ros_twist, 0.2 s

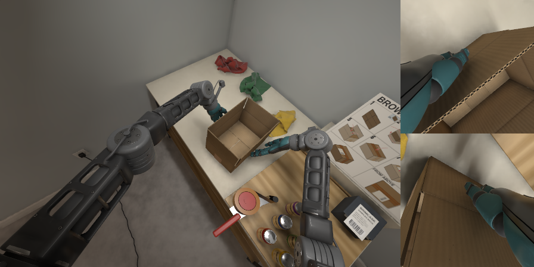R 599 -193 958, 53 83 -16, -41 8 -91, 27, tips 56 103 75, 27 142 98, 3 149 106, -18 144 98. L 624 -66 961, -48 -80 -36, -41 -16 90, 27, tips 55 -104 74, 26 -140 100, 5 -150 106, -16 -142 101. Base. Head 10 62. Camera 224 11 1597, 46 8 -88, 17 -98 0

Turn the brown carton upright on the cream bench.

right_twist: {linear: {x: -0.041, y: -0.053, z: 0.040}, angular: {x: 0.01, y: -0.02, z: 0.02}}
right_gripper: {position: 0.025}
right_thumb: {thumb_x: 0.000, thumb_y: 0.000, thumb_z: 0.000}
right_index: {index_x: 0.000, index_y: 0.000, index_z: 0.000}
right_middle: {middle_x: 0.000, middle_y: 0.000, middle_z: 0.000}
right_ring: {ring_x: 0.000, ring_y: 0.000, ring_z: 0.000}
left_twist: {linear: {x: 0.045, y: 0.056, z: 0.038}, angular: {x: 0.00, y: 0.00, z: 0.00}}
left_gripper: {position: 0.027}
left_thumb: {thumb_x: 0.000, thumb_y: 0.000, thumb_z: 0.000}
left_index: {index_x: -0.001, index_y: -0.009, index_z: -0.007}
left_middle: {middle_x: -0.001, middle_y: -0.011, middle_z: -0.008}
left_ring: {ring_x: -0.004, ring_y: -0.006, ring_z: -0.006}
cmd_vel: {linear: {x: 0.000, y: 0.000}, angular: {z: 0.00}}
head: {pan: 0.00, tilt: 0.00}
